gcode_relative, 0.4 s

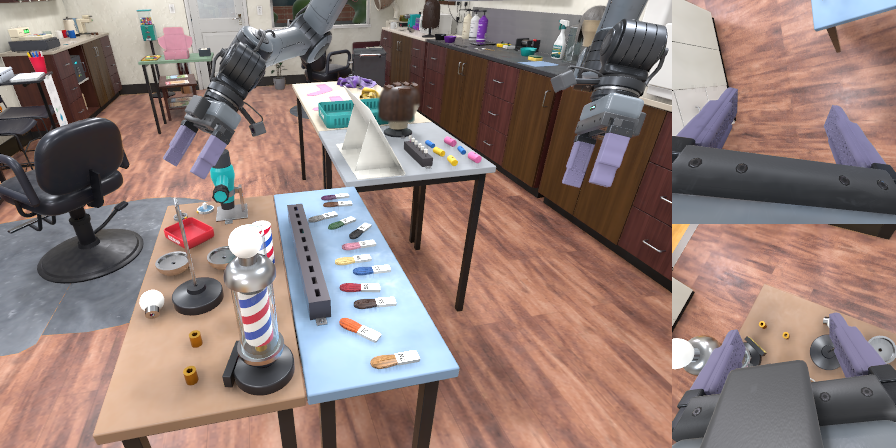R 374 -541 368, 62 -36 -70, -54 -84 -3, 94. L 326 137 367, 42 -20 -88, -90 -5 -42, 94. Camera 1006 -120 641, -85 -19 -50, -21 98 -2

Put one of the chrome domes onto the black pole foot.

T1 G91 G1 X-60.3 Y-77.3 Z-9.8 A2.0 B3.9 C-5.5 S94.0
T2 G91 G1 X0.0 Y0.1 Z0.0
